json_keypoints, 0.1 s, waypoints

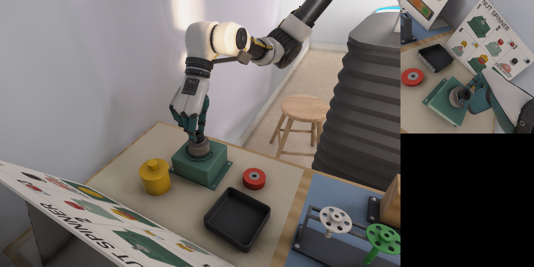R 527 -342 120, -1 -1 -100, 96 29 -1, 13, tips 15 28 124, 15 66 125, 6 44 63, -10 42 56, -22 42 52. Base. Camera 861 -9 486, -57 -55 -61, -65 76 -8
{"arm": {"points": [527.8, -340.8, 240.2, 511.5, -347.1, 120.4, 542.8, -337.8, 120.1], "thumb": [15.3, 27.6, 124.3], "index": [15.0, 66.3, 124.8], "middle": [6.1, 44.2, 63.3], "ring": [-10.3, 42.0, 56.4], "little": [-21.8, 41.7, 51.7]}, "base": [0.0, 0.0, 0.000]}

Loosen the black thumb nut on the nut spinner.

{"arm": {"points": [527.2, -341.4, 240.6, 521.7, -349.7, 120.6, 533.0, -333.0, 120.6], "thumb": [15.7, 46.6, 118.4], "index": [18.0, 49.9, 119.8], "middle": [6.1, 44.2, 63.2], "ring": [-9.6, 41.5, 56.9], "little": [-21.4, 41.7, 51.6]}, "base": [-0.1, -0.1, 0.000]}
